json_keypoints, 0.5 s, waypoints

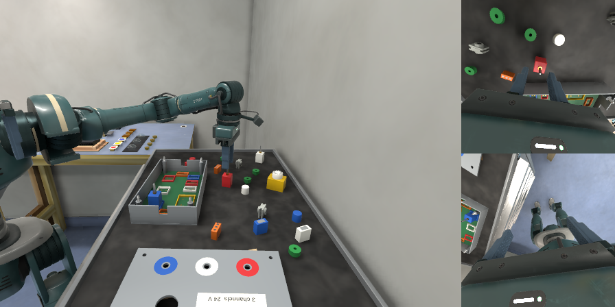R 284 52 1300, 0 0 -100, 0 -100 0, 110. L 340 572 1163, 0 1 -100, 48 -88 -1, 39. Base. Camera 799 80 1457, -63 69 -37, 73 68 3
{"right": {"points": [283.6, 51.2, 1420.3, 283.7, 116.5, 1300.5, 283.6, -13.5, 1300.2]}, "left": {"points": [340.1, 570.9, 1283.0, 354.2, 545.8, 1162.8, 325.6, 597.7, 1163.2]}, "base": [0.0, 0.0, 0.000]}

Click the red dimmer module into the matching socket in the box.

{"right": {"points": [283.7, 51.2, 1420.2, 283.8, 116.6, 1300.3, 283.7, -13.4, 1300.0]}, "left": {"points": [341.6, 567.0, 1238.0, 356.1, 542.2, 1117.8, 326.6, 593.6, 1118.3]}}
